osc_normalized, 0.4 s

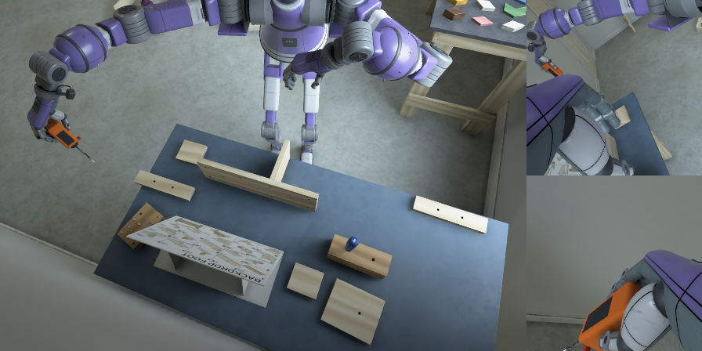R 538 -669 333, 1 -2 -100, 76 -64 2, 35, tips 12 22 124, 22 71 125, 5 73 126, -13 73 122. L 363 71 414, -1 -9 -100, 16 98 -9, 44, tips 15 -17 125, 21 -76 126, 4 -76 125, -13 -77 122. Base. Camera 1005 95 1194, -40 -12 -91, -12 99 -8

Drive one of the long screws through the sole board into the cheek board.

[0.000, 0.000, 0.000, 0.000, 0.000, 0.000, 0.58, 0.000, 0.000, 0.000, 0.000, 0.000, 0.000, 0.000, 0.000, 0.000, 0.000, 0.000, 0.000, 0.312, -0.222, -0.403, 0.043, 0.026, 0.567, 0.09, 0.000, 0.000, 0.000, 0.000, 0.000, 0.000, 0.000, 0.000, 0.000, 0.000, 0.000, 0.000, -0.001, -0.002, 0.000]
